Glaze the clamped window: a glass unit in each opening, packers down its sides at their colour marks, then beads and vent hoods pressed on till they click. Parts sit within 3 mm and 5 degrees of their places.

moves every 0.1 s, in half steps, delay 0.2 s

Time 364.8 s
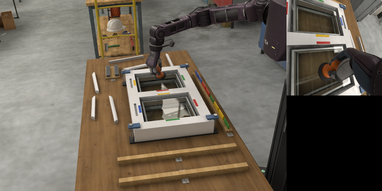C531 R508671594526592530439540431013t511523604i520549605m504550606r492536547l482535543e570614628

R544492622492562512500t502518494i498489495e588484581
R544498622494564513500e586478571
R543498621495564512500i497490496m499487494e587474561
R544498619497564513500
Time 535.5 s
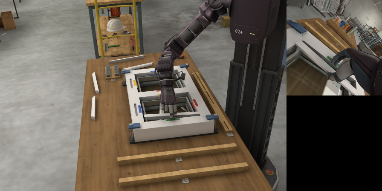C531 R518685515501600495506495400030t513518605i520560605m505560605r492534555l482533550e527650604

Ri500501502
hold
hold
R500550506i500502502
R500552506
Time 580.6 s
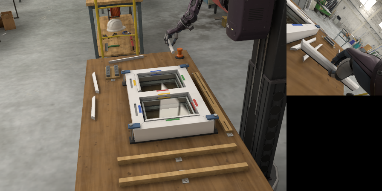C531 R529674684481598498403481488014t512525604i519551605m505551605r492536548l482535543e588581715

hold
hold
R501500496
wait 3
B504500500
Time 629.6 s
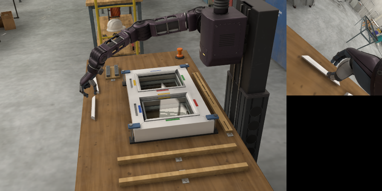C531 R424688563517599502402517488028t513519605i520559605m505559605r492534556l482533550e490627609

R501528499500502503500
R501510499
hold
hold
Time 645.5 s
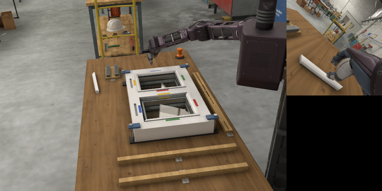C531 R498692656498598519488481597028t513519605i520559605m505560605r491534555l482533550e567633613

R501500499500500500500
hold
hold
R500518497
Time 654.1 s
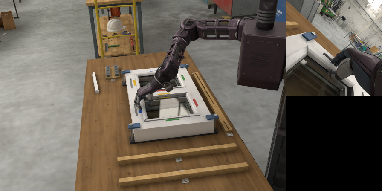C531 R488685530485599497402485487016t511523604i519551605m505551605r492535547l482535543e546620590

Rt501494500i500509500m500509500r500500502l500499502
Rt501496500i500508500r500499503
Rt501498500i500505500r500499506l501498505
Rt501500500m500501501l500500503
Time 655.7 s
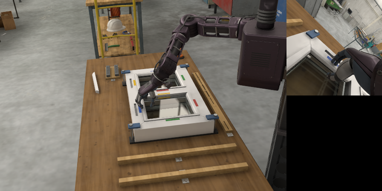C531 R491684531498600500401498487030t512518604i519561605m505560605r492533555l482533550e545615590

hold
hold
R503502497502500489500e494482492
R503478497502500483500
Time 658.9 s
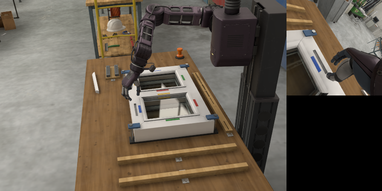C531 R475675539514599509416516449031t512518604i520561606m506561606r492533555l482533550e501606610

B518471533
B512480522
B505490511
hold
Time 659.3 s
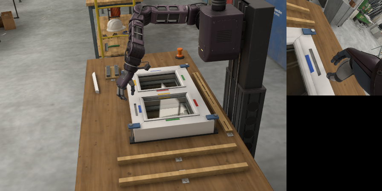C531 R471675539513599510421516440031t512518604i520561606m506561606r492533555l482533550e489606613

hold
hold
hold
hold
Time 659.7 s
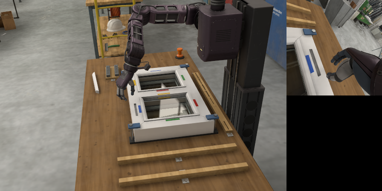C531 R471675539513599510422516440031t512518604i520561606m506561606r492533555l482533550e489606613

hold
hold
R487498526500504500500i500499500m499499500
R468500557500508500500t500501500
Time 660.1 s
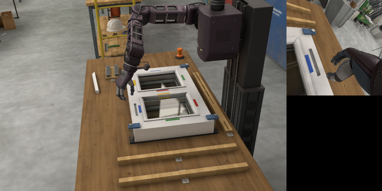C531 R471675539513599510422516440031t512518604i520561606m506561606r492533555l482533550e489606613

R447500590500512500500m500499500
R437500607500514500500t500501500e501496586
R432498616500516500500e505494588
R432498616500516500500e511494587
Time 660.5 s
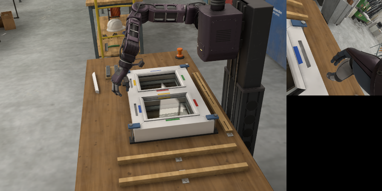C531 R460675558514599509417516447029t513518604i520560606m505560606r492533555l482533550e488606627

R432498616501516501500
R432498616501516501500
R432498616501516501500
R431498617500516500500e518508558
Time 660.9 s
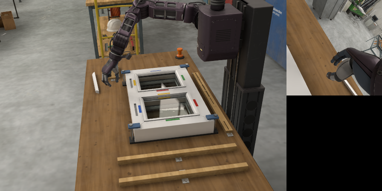C531 R446675581515599507412516456029t513519604i520560606m506560606r492533555l482533550e490606643

R432498616500516500500e515504546
R433498614500516500500
R430498615501516501500
R431502617501516501500
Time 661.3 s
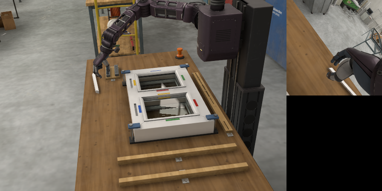C531 R432675604516599505407516466029t513519604i520560606m506560606r492533555l482533550e494607653

R434518610501516501500
R443538597500514500500
R463564563501510501500
R483580528
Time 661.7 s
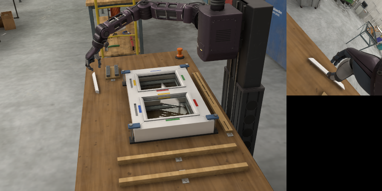C531 R419680626517599503404517476029t513519604i520560606m506560606r492533555l482533550e494614655

R496576504
R501560499e495534479
R503534497
R503514497
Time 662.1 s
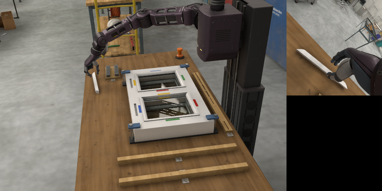C531 R418693628516599504404517477029t513519604i520560606m506560606r492533555l482533550e493624651

hold
hold
hold
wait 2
R503494497
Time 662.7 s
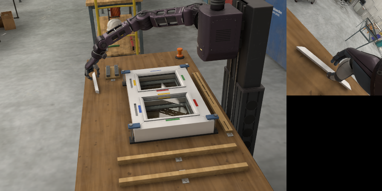C531 R418695628516599504404516477029t513519604i520560606m506560606r492533555l482533550e493625650

hold
R503496497
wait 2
R501520499
R500538497
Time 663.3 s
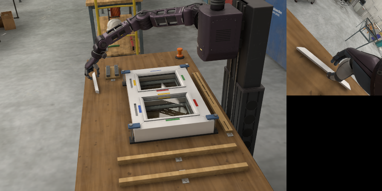C531 R418694627516599504404516477029t513519604i520560606m506560606r492533555l482533550e493624651

R500546497
R501536499
R501520499500500500500
hold
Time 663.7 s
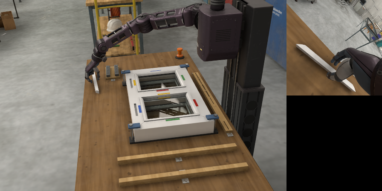C531 R417701627516599504404516477029t513519604i520560606m506560606r492533555l482533550e493630647

hold
hold
Rt500505500i500495500m500495500
hold
Rt500505500i500494500m500494500
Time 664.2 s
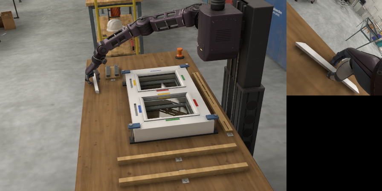C531 R417702627515599504404516477027t513519604i520559605m506559605r492533555l482533550e493631646

Rt500504500i500494500m500494500
R506502500t500504500i500494500m500494500
Rt500501500i500498500m500499500
Rt500506498i499498499m500498498
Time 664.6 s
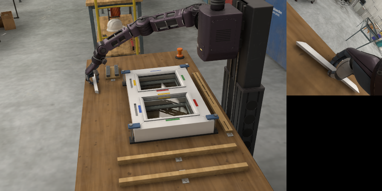C531 R417702627515599504404516477016t513523605i520552606m506552606r492533555l482533550e493631646

Rt501511497i499497499m499496498r500500498l500500498
Rt501513496i499495498m499495497
Rr500500497
Rt501512497i499493498m500494498l501500498
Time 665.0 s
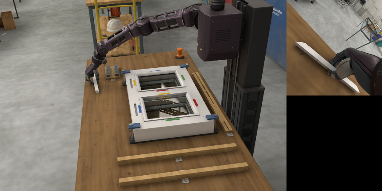C531 R417703627516599504404516477014t512525604i520552606m505552605r492533554l482533548e493631646

Rr500500498
Rr500500498l500500498
hold
R503492500r500500498l500500498
R503474500
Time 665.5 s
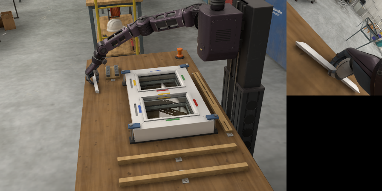C531 R417703627516599504404516477014t512525604i520551605m505551605r492533551l482533546e493631646

R503446500
R504422498r499501498l500501499
R504406498e503436530
R501396499
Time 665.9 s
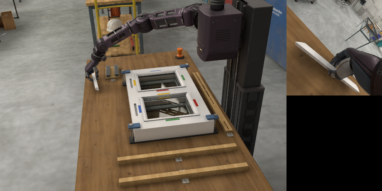C531 R417692627516599504404516477014t512525604i520551606m505552606r492534548l482533544e493625650

R501406499
R503426497
R503454497
R501478499
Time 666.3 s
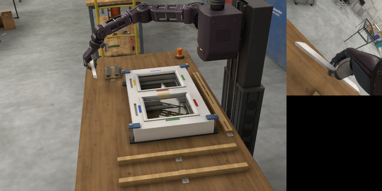C531 R417675627516599504404516477014t512525604i520551606m505552606r491534548l482534544e494614654

hold
hold
hold
R504498498
hold
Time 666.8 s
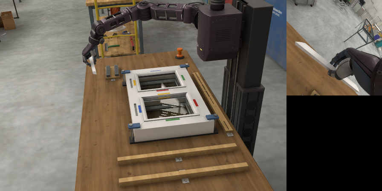C531 R417674627516599504404516477014t512525604i520551606m505552606r491534548l482534544e494613655

B495500500
B483501500
B468501501
B457501502
B456501502
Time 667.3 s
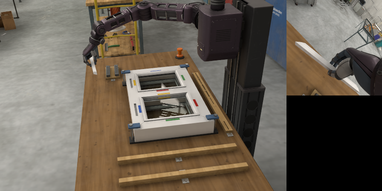C531 R422675628517599504404517477014t512525604i520551606m505552606r491534548l482534544e500613656

B466501501
B482501500
hold
hold
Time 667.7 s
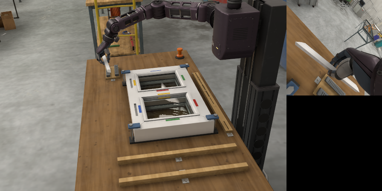C531 R439673629515599504404516477014t512525604i520551606m505552606r491534548l482534544e514613656

hold
hold
hold
hold
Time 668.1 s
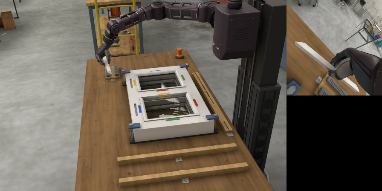C531 R437674628516599504404517477014t512525604i520551606m505552606r491534548l482534544e514613656

hold
hold
hold
hold
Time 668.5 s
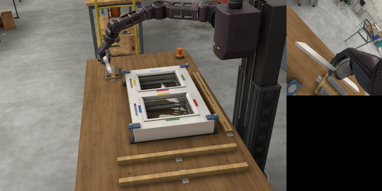C531 R437674628516599504404516477014t512525604i520551606m505552606r491534548l482534544e514613656

R524498473500488500500
R548498446500474500500
R570498418500460500500
R582496404500452500500
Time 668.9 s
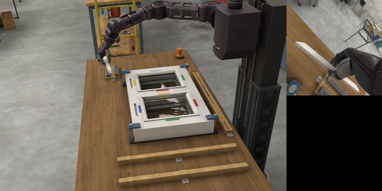C531 R440674625516599505406517472014t512525604i520551606m505552606r491534548l482534544e515612658

R591498394500446500500e503484505
R594498391500444500500e498486496
R593498392500444500500t502512497r500501499l500501499
R594498391499444499500
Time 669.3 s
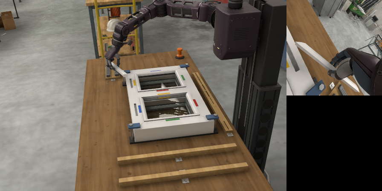C531 R458674605512599511422516439014t512525604i520551606m505552606r491534548l482534544e516609660

R594498394499446499500
R595498389499446499500
R594498391500446500500e478496446
R591500394501446499500r500501500e478496438
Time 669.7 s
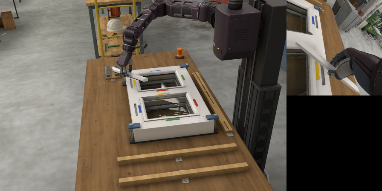C531 R476674584508599514450516415014t513525605i520551606m505552606r491535547l482535543e513610654

R594498394501446499500e479498430
R593500395499446499500e481508427
R590502398499448499500e484508419
R584508406500452500500
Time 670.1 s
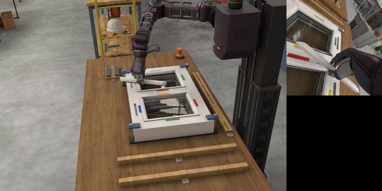C531 R494674563502599517485517403014t513525605i520551606m505552606r492536547l482535543e509609641

R564522428500464500500
R538532457500478500500
R516524482
R507510495
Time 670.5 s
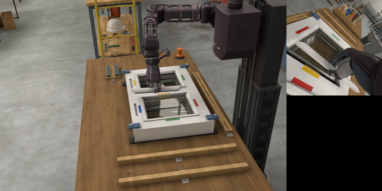C531 R506678548498599517511517402014t513525605i520551606m505552606r492536547l482535543e507613627

hold
hold
hold
hold
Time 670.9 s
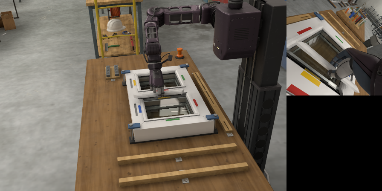C531 R507679548498599517512517402014t513525605i520551606m505552606r492536547l482535543e507614627

hold
R500500500
hold
hold
R501500499
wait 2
R513512522498498509500
R525522541497498516500
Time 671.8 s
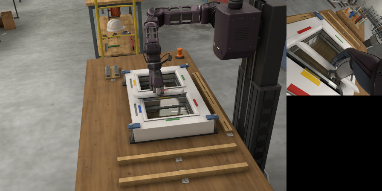C531 R507679548498599517511517402014t513525605i520551606m505552606r492536547l482535543e507614627

R532524542497498513500
R531518525
R528512511
R523506504501500499500
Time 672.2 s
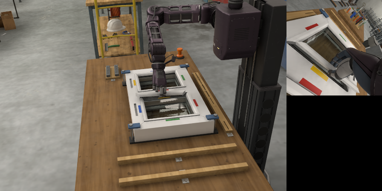C531 R510683555490598515511516402014t513525605i520551606m505552606r492536547l482535543e508615634

R514502502502500494500
R506504500502500491500
R504506498501500490500
R504506498501500490500
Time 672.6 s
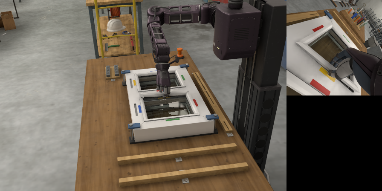C531 R514685556493599515512516402014t512525605i520551606m505551606r492536547l482535543e508615634

hold
R504502501501502496500
R504502504
R503502505501500499500
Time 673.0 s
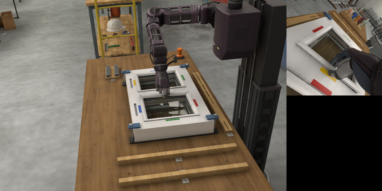C531 R514685556498599516512516402014t512525605i520551606m505551605r492536547l482535543e508616634

R503502505
Re500496500
hold
hold
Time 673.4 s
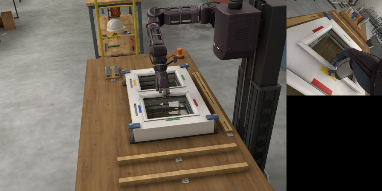C531 R513685556498599516512516402013t512526604i520552606m505552606r492536547l482535543e508616635

hold
R503498500
hold
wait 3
R503498500
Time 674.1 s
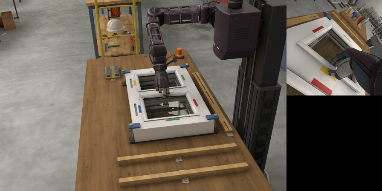C531 R513685556498599516512516402015t512525605i520553606m505553606r492536547l482535543e508616634

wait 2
Rt502511497
R503500500t501505499i499496499m500497499
Rt500499500i500501500m500501500
Rt500498500i500502500m500502500
Rt500496500i500504500m500504500
Rt500492500i500509500m500508500r500500501l500500501
Rt500494500i500507500r500499503l500499503
Rt500497500r500497504l501498504
Ri500500499m500501499r500499505l501499504
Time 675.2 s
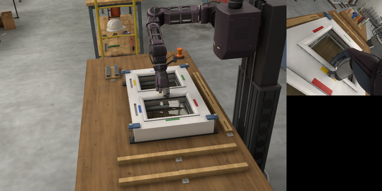C531 R514685557499599516512516402027t512519605i520559606m505559606r492536548l482535543e508616634

Rl500500503
Rr500501503l500500502
R503494500494500500500r500500502
R503488503484500500500l500500501
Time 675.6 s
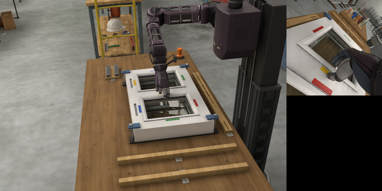C531 R513685556499599516512516402030t512518605i520560605m505561605r492534553l482533548e508616634

R503482503477500499500r500500501l500500501
R501482499476500497500r500500501
R500488484483500498500
R500500470
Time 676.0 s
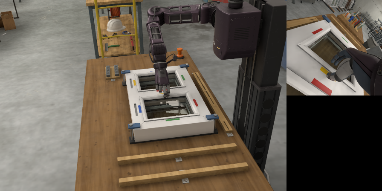C531 R514683557499600505512505401030t512518605i520561605m505561605r492534555l482533549e509617641

R498510469
R500518482
R501522496
R503526503
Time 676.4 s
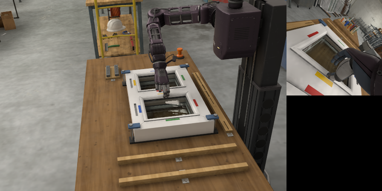C531 R513683552500600500512500401031t512518605i520561605m505561605r492534555l482533550e509620638

R501530501t501501500
hold
hold
R499524501
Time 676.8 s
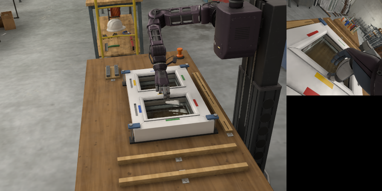C531 R513684552499600501512501401031t511517604i520561605m505561605r492534555l482533550e509620637

R499502501t503502501
R495478506497502497500t502501501
R476454530496514499500e507468544
R456442562497528500500t500499500e514456571
